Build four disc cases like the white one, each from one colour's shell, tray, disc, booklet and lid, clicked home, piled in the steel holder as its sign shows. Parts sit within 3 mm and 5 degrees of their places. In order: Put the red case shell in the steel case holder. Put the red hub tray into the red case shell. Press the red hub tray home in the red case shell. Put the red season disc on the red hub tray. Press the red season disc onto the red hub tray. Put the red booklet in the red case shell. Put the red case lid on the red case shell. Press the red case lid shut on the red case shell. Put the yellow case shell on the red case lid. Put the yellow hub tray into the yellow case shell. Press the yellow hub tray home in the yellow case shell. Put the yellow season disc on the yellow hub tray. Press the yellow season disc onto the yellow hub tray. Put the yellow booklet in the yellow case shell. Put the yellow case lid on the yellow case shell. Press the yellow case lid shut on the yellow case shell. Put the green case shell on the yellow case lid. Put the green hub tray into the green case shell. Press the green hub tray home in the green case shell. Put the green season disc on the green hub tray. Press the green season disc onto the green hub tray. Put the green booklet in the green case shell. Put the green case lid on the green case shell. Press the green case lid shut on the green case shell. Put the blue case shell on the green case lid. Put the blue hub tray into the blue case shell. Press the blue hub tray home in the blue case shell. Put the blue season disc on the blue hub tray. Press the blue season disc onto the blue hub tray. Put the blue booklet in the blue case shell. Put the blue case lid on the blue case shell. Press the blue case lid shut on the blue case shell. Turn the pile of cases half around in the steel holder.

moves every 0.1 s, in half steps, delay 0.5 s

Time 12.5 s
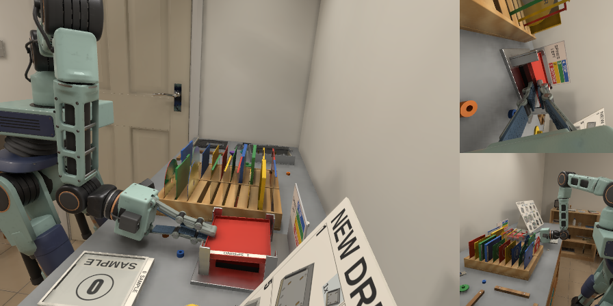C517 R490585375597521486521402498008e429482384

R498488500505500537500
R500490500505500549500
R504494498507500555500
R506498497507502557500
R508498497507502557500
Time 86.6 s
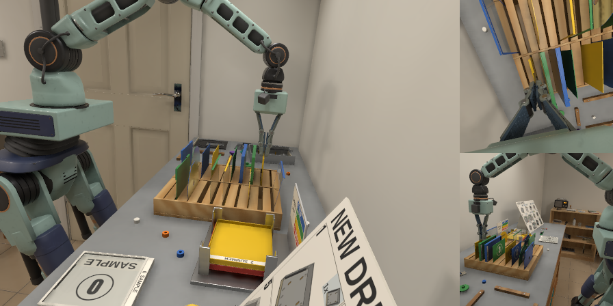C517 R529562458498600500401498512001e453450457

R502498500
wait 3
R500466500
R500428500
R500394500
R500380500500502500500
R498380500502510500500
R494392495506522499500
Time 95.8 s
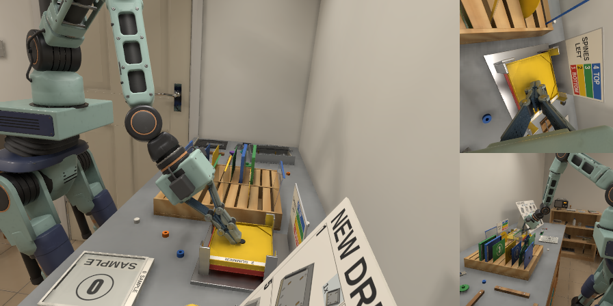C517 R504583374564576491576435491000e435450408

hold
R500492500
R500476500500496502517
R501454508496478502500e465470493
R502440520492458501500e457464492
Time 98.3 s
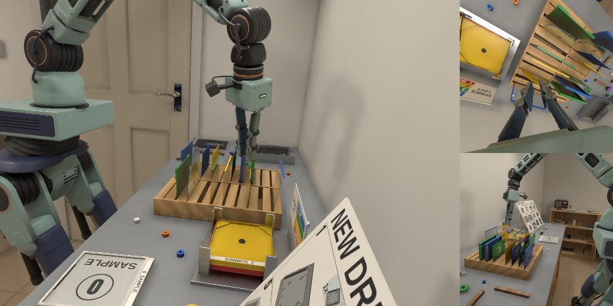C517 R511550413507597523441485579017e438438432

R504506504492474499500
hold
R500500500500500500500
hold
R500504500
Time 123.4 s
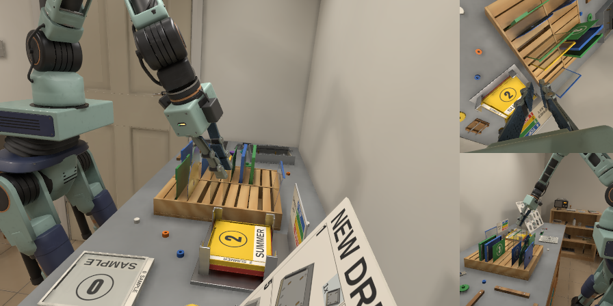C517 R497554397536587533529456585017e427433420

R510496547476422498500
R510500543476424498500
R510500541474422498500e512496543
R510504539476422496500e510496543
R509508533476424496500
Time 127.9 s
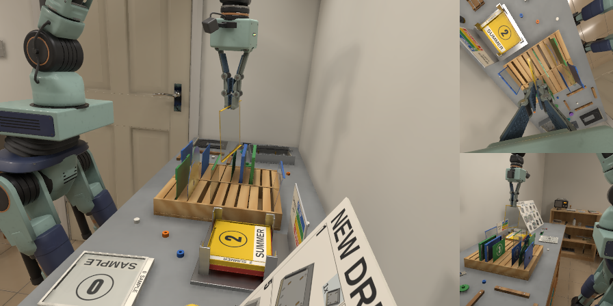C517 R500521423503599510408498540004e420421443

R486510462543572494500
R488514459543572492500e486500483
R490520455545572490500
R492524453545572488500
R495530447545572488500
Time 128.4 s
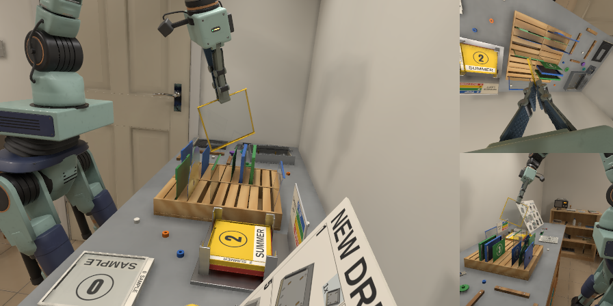C517 R494517415528589537465473590004e410418437

R495536443546570486500
R500544438546570484500
R500552434544570482500
R501572430540568478500
R501592430535562475500
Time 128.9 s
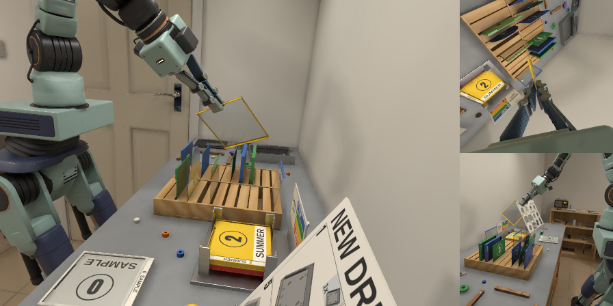C517 R491521405559570541517440578004e406418431

R500614440525550474500
R498622458512534475500
R498612476504522480500
R499586490499512486500
R500546498499504492500
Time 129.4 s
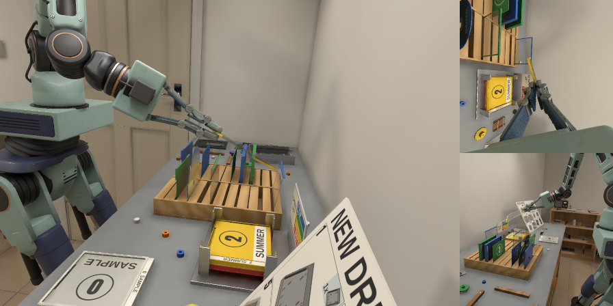C517 R490535387590543511541411518004e411427415

R502514500
R502500502
hold
R502502500498500498500
R504514500497500490500
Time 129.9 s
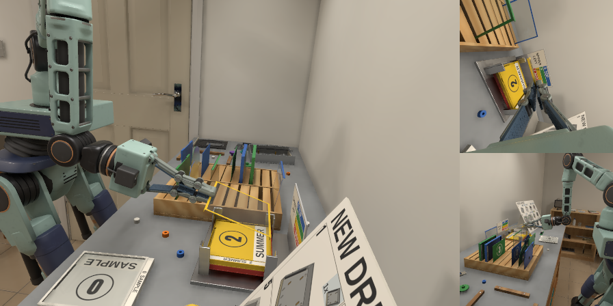C517 R489564376596524488524403497004e425459391

R506528501498500484500
R504536498499500486500
R502534498
R500534500500500496500
R500532500
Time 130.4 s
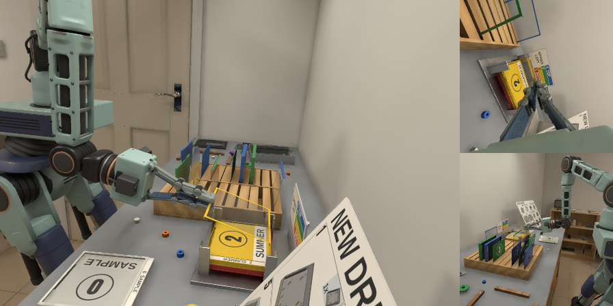C517 R489566376597523487523403498004e425463389

R502524498
R504514498
R502510500
R500506500
R498504500
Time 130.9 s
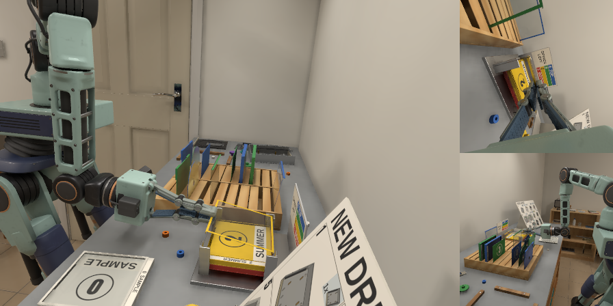C517 R490575376598513488513401499004e427478384

R498502502498500500512
hold
R500500500
hold
R500500500502500502500
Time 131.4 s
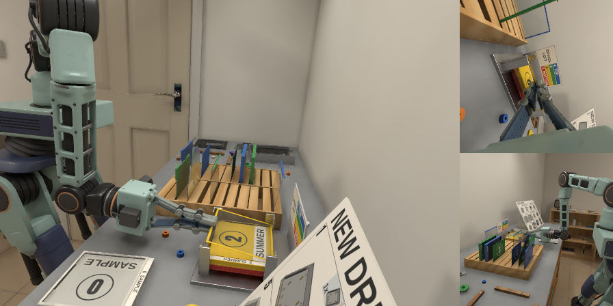C517 R491579376598513488513401499004e427482383

R500496500502500518500
R500492500505502537500
R502492500505502549500
R504494498507500555500
R506496497506500559500
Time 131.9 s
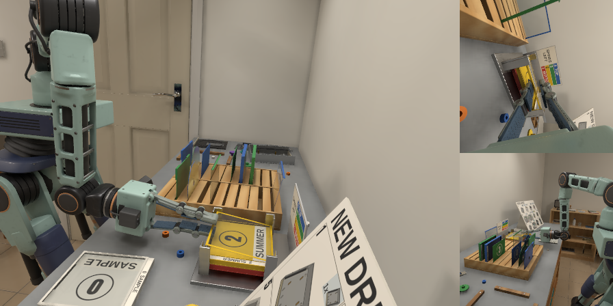C517 R491580376598513487513401500018e427483383

R506498499506500559500
R506500499507500553500
R506502499506500545500
R500506500503500528500
R494508501
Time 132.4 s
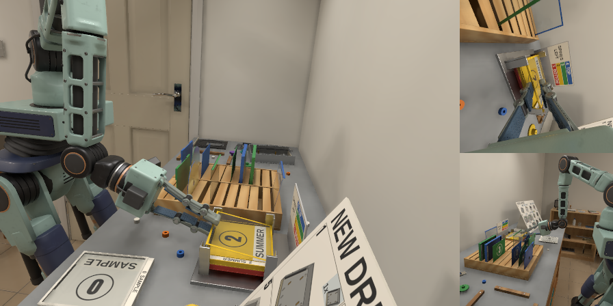C517 R491578376588545488545411495018e430459395

R490510503
R490504501
R492492501
R500478500500500500482
R534478497500500496500
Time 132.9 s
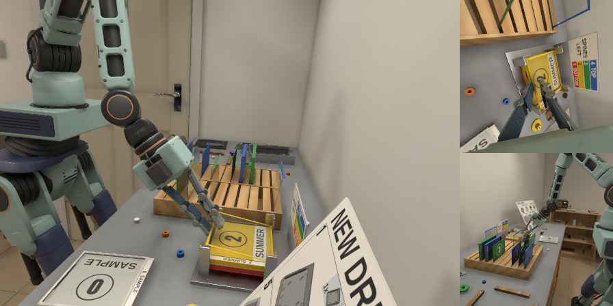C517 R492578375562578491578438491018e429442409

R565484492501500494500
R549494495500500496500
R516496498
hold
hold
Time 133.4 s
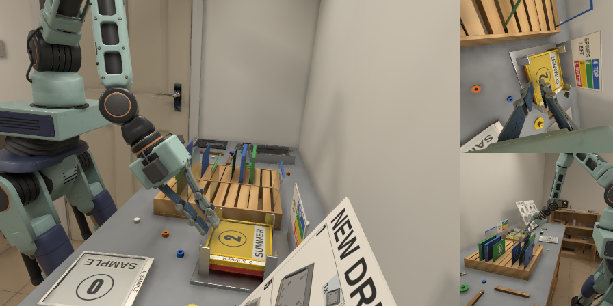C517 R490577376561579492578438491017e428441410

hold
hold
R522518498
R540536498e526538484
R534542499
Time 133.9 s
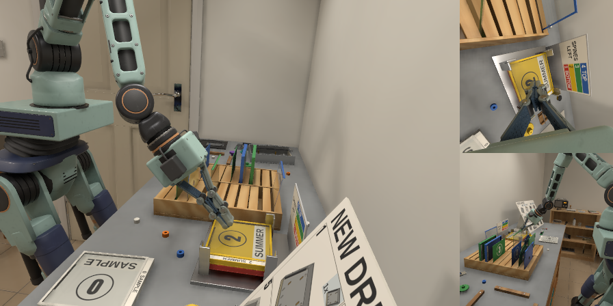C517 R499575375564577492576436491000e429442410

R514534497
R504524498
R502526498
hold
hold
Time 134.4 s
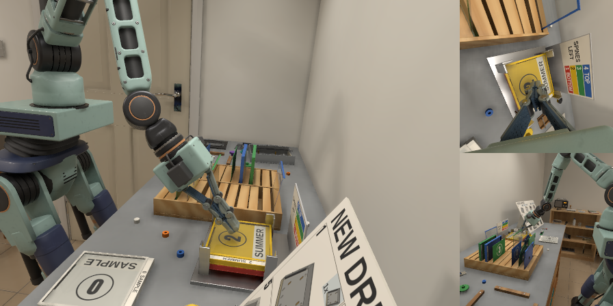C517 R504579375564577492576436491000e432446408

R500514500
R496504500
R496504498
R496504496
R497504494
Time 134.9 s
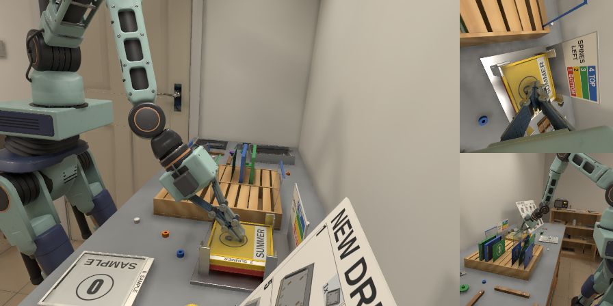C517 R506582374565576491575435491000e435450408

hold
hold
R498492498
R500474502498496502520
R502448516490474499500
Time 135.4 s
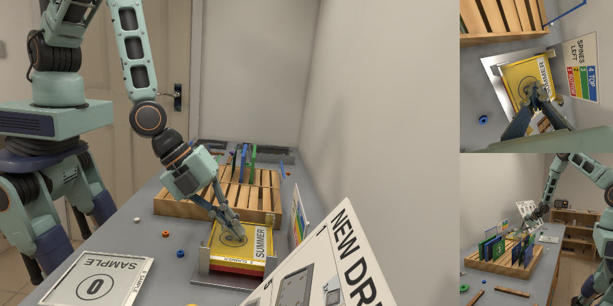C517 R506581374564576492576435491000e434449408

R503430530482450498500
R505422549478434500500
R508422567478426502500
R511428577478424502500
R510436581476422502500
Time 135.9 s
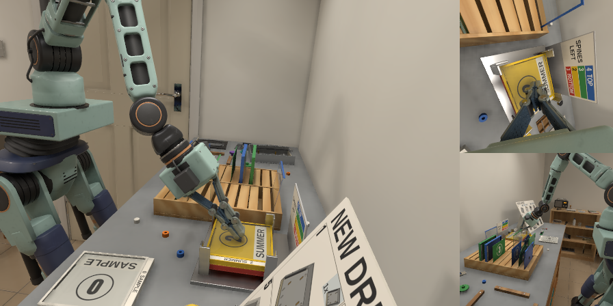C517 R506579374564577492576436492000e432447408

R510446583476422504500
R510458583475424506500
R514470588475426506500
R513480590475426506500
R513488592475426506500
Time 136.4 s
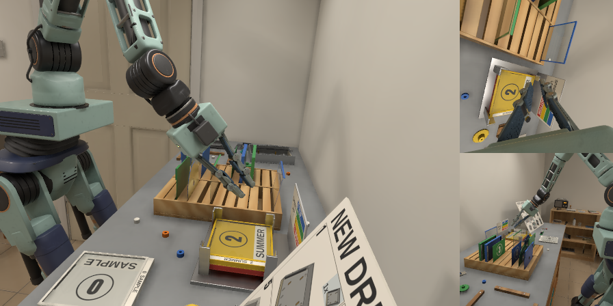C517 R508559389562577516564439548020e425435415

R515496592476426504500
R517502592474426503500
R519504590474426501500
R520504588474426501500
R520506586474426499500
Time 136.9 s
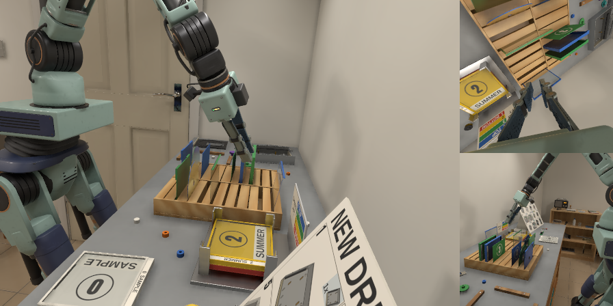C517 R511548412539586534514458590020e428431427

R520508584474426497500
R519510578474426498500
R517512570472426497500e524518563
R517514558474430498500
R512512539478440500500
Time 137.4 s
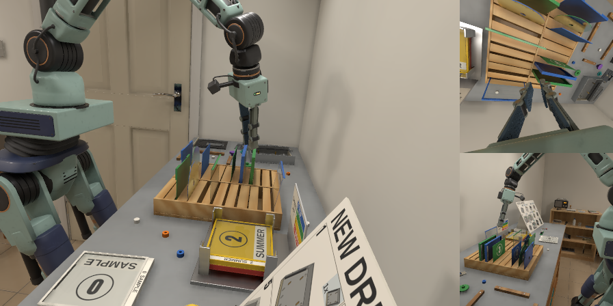C517 R515548434515594531456478587020e437434439

R506510519482456500500
R503506508490474499500
hold
hold
hold
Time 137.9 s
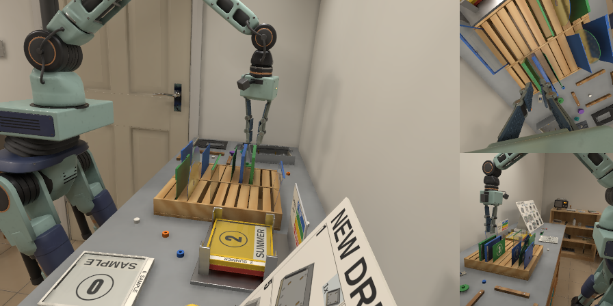C517 R521551456500600509406497533020e444439455

hold
R502516500
R502530500
R502538500
R500536500
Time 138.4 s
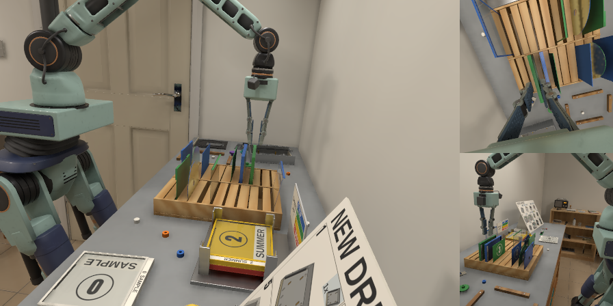C517 R522552459499600500401499512020e445440458

R500524500
R500512500500500500480
hold
R498500500
hold
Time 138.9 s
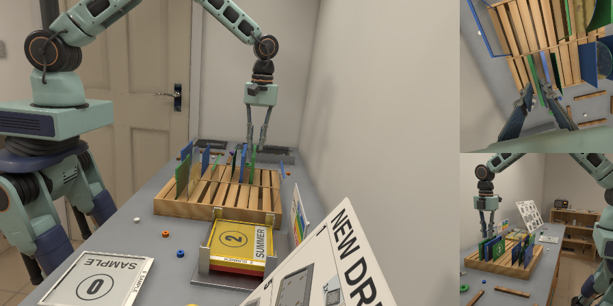C517 R522558459499600500401499513020e447443458

hold
hold
hold
hold
R500466500
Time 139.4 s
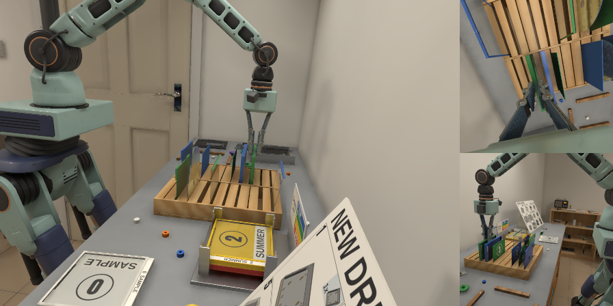C517 R522561459499600500401499513009e448444458

R500430500
R498398500
R498384498
R500380498502506500500
R498390496506516501500
R489422487516540502500
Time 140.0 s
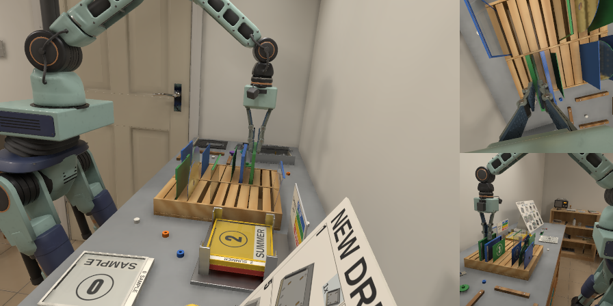C517 R522556459499600500401499513008e447443458

R482454474526562502500
R474470461534572505500e469474465
R466476453536574505500e463474464
R463482446534572505500
R462488438535572507500
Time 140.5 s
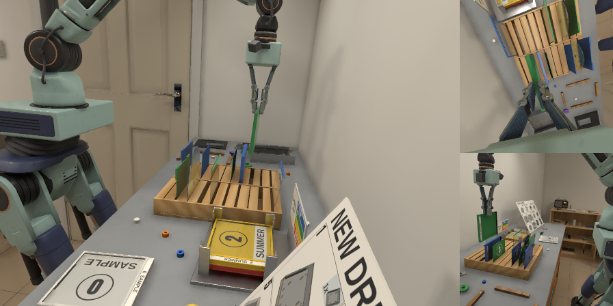C517 R522529459499600502402499518008e438433457

R464494436538570506500
R468500435540568504500
R469504431540570502500
R471508429540568500500
R473514427540568498500
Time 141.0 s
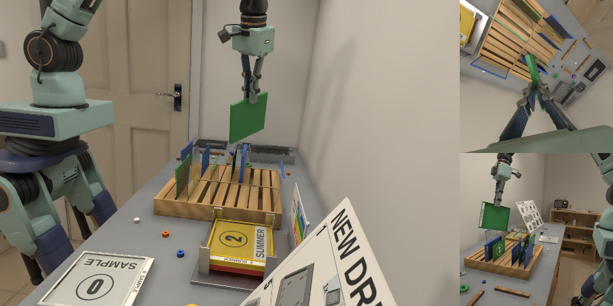C517 R513519447508594532438480576008e428426448

R477516423540568498500
R477520421539568496500
R478524417539568494500
R478528414539568490500
R481532410537568488500
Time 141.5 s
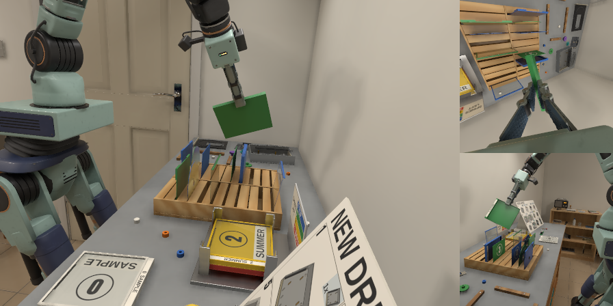C517 R504520428536578552495446584008e417421436

R481542408535570487500
R481554404534570485500e516534443
R483570406528564485500e530550435
R482588414521556486500e537568429
R485604430511546489500e543584428
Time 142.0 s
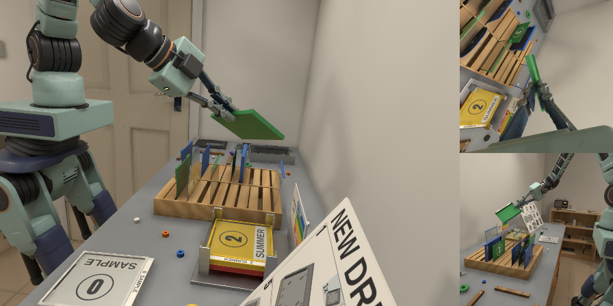C517 R498527405573555541535419547008e412422425

R489612449503536492500
R495598471498524496500
R497578490498514500500
R500542498498506500500
R502514500
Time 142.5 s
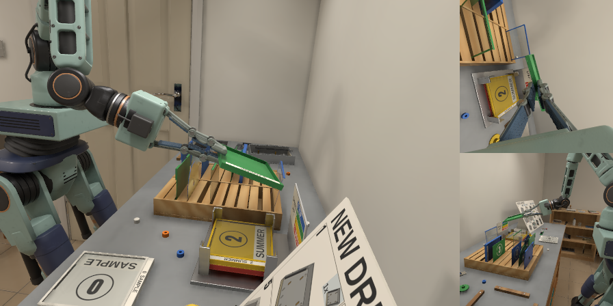C517 R493543383592538506538408504008e417434408

hold
hold
hold
hold
R500518500499500486500
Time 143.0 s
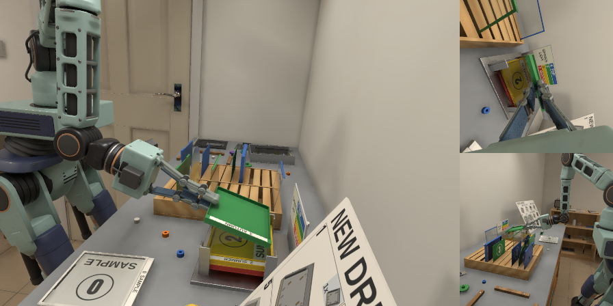C517 R491566375593535487534406496008e426454396

R500536500496502476500
R498540498496502480500
R498532500499500490500
R498530502
R500532500500500498500
R502524498
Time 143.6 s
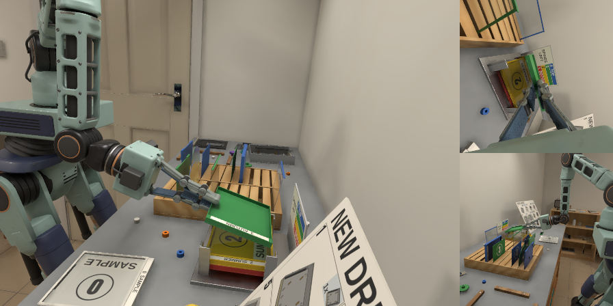C517 R491567375594532487532405497008e427457394

R502514498500500500510
R502508500500500500509
hold
hold
R500498500500500504500
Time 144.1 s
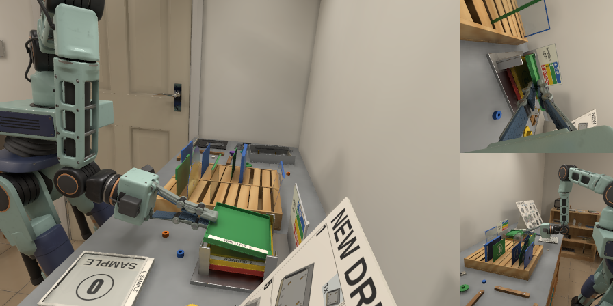C517 R491577375597521487521402498008e429474387

R498496500502500518500
R496494500505500537500
R498494500505500549500
R504496498507500555500
R506496497507502557500
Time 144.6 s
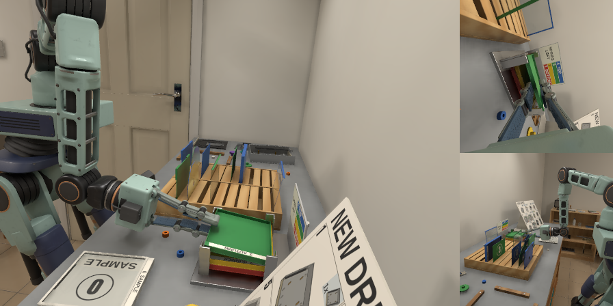C517 R491579375597521487521402498017e429477386

R508498497507502557500
R506502499507500553500
R504504500506500545500e478466516
R500504500503500526500
R494506499
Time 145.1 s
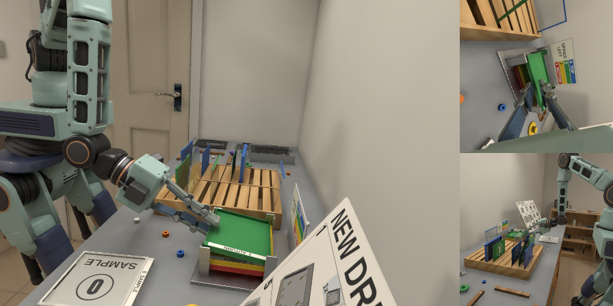C517 R491578374584552488552415494017e431455399

R490508503
R487504505
R490480501
R498460500500500498500
R530466497499500488500
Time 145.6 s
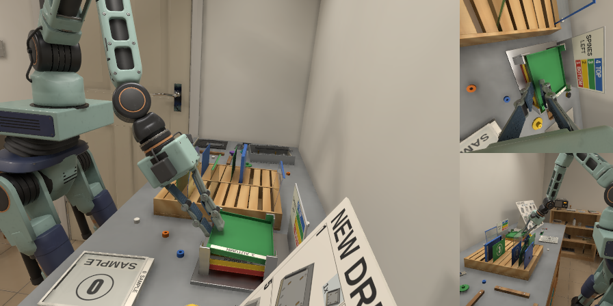C517 R492578374555583492582444490017e427441409

R561480492498500480500
R547494494497500486500
R516498498
hold
hold
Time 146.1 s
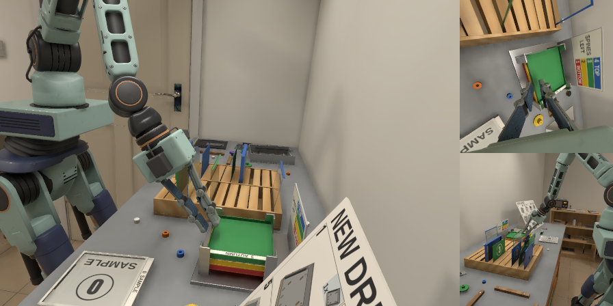C517 R490575375556583492582444490017e425438410

hold
R500500500
R500492504496490500497
R497482510490470501497
R488470519482452504500
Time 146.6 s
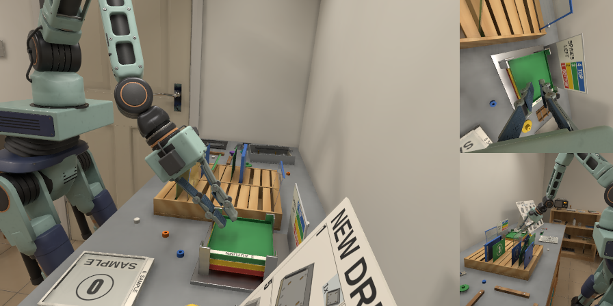C517 R499572374563577491576436491017e427440410

R481460534475436506500
R475456550471426505500
R471458555473424505500
R468460557473424505500
R468464557473424505500
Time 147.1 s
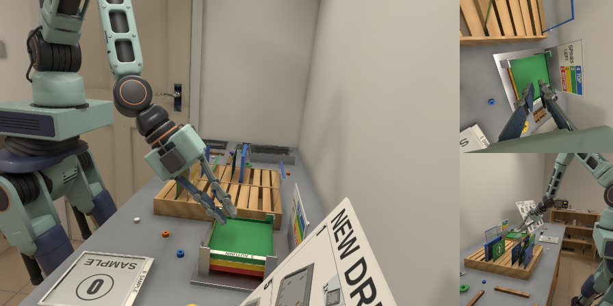C517 R499570375564577495577436501014e426439410

R466466559473422505500
R468470557473424505500
R468476559473424505500
R470480559473422507500
R472484558473422507500
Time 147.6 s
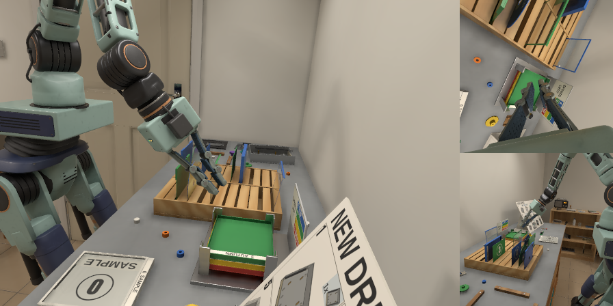C517 R492559387557581516558447562014e420431416

R473490556473424505500
R472494558473422505500
R473498556473422505500
R475502552473424505500
R477504548473424505500
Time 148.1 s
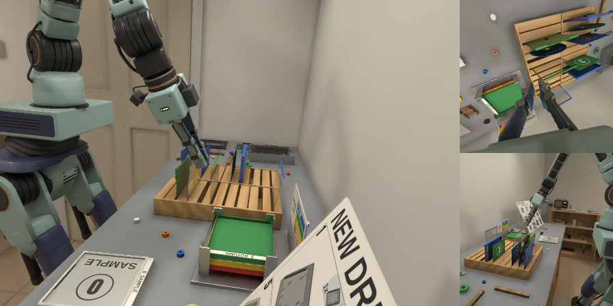C517 R483551403535589528499470595014e417424426

R480506544475424506500
R482510538475424506500
R487510529478432504500
R492510519482444502500
R497508508488462503500
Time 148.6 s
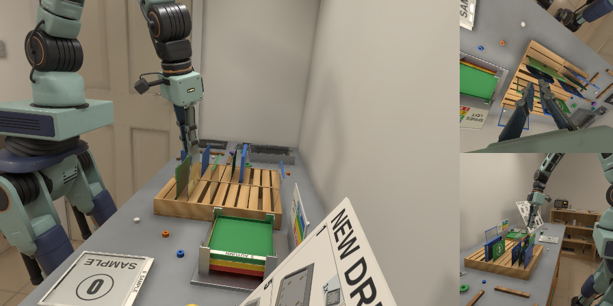C517 R475550418511597521434491575014e415420437

R500504502494484501500
hold
R498500500
hold
R500510502
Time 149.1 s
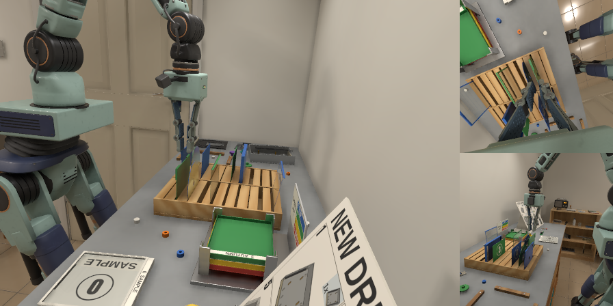C517 R471552427499600503402499520014e415418445

R498526504
R498536504
R500536502
R498526500
R498514500
